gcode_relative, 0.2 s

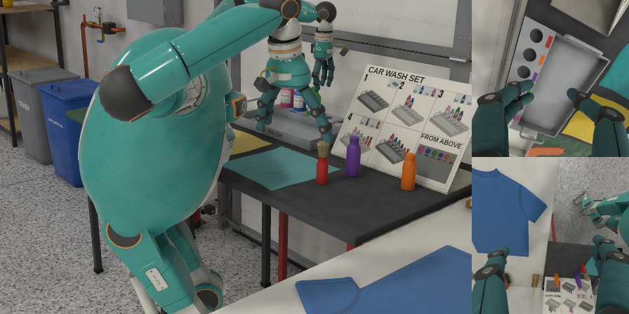R 289 -429 1115, 14 16 -98, -77 63 0, 126, tips 0 -75 146, 12 74 147, -12 74 147. L 433 499 977, -1 4 -100, -47 -88 -3, 51, tips 0 35 145, 12 -34 146, -12 -34 147. Base. Camera 218 -1568 1468, -3 94 -34, 100 3 -1

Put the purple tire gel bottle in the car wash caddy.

T2 G91 G1 X3.8 Y-47.1 Z-2.0 A-0.2 B-0.5 C1.8 S51.3
